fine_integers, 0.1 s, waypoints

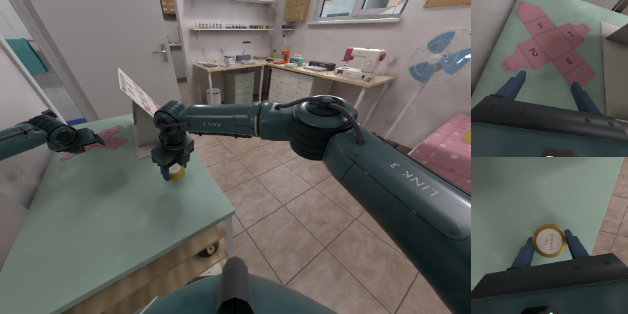R 485 195 50, 16 25 -95, 83 -55 -1, 58. L 625 585 48, 61 37 -70, 53 -85 1, 90. Base. Head 0 39. Camera 115 0 405, 78 0 -63, 0 -100 0
48482,19530,4951,-26139,-14035,-3978,5848,62479,58549,4810,-26138,-7456,-11072,9000,0,0,0,-16,6802

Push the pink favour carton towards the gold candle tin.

48583,19424,4990,-26133,-14031,-3971,5063,64878,60043,3807,-26154,-7351,-11152,9081,-29,-4,5,151,6835
